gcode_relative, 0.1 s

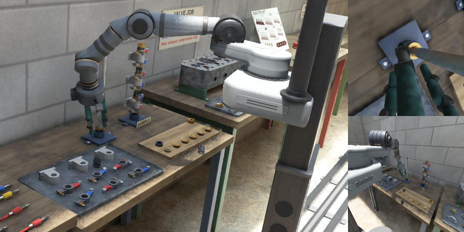R 664 19 74, 4 -37 -93, 5 -93 37, 53. Base. Camera -172 1478 812, 31 -87 -37, -92 -38 12

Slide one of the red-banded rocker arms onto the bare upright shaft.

G91 G1 X-4.0 Y20.6 Z3.7 A0.8 B0.3 C0.3 S53.3
